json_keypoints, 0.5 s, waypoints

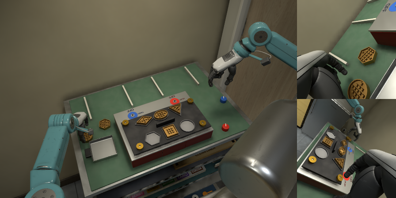R 539 -173 1047, 0 0 -100, 27 96 0, 29, tips 15 16 124, 15 77 126, 6 43 74. L 656 365 875, 0 0 -100, -94 34 0, 47, tips 15 -5 124, 16 -89 125, 7 -43 74. Base. Camera 14 309 1683, 64 -23 -73, -37 -93 -3
{"right": {"points": [539.7, -173.2, 1167.1, 533.0, -196.6, 1047.1, 546.0, -149.4, 1047.2], "thumb": [15.3, 16.3, 124.3], "index": [15.2, 77.2, 125.6], "middle": [6.1, 43.3, 73.8]}, "left": {"points": [655.3, 365.8, 995.0, 624.2, 376.8, 874.9, 687.1, 354.1, 875.1], "thumb": [15.2, -4.6, 124.4], "index": [15.6, -89.5, 125.3], "middle": [6.5, -43.5, 74.0]}, "base": [0.0, 0.0, 0.000]}

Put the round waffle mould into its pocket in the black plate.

{"right": {"points": [540.4, -171.9, 1166.3, 533.3, -195.8, 1046.4, 546.1, -148.7, 1046.2], "thumb": [15.5, 16.4, 124.4], "middle": [6.1, 43.4, 73.5]}, "left": {"points": [656.9, 366.0, 979.7, 628.0, 376.6, 859.8, 685.0, 356.0, 859.5], "thumb": [15.2, -8.6, 124.4], "index": [15.6, -84.4, 125.3], "middle": [6.6, -43.5, 73.9]}}
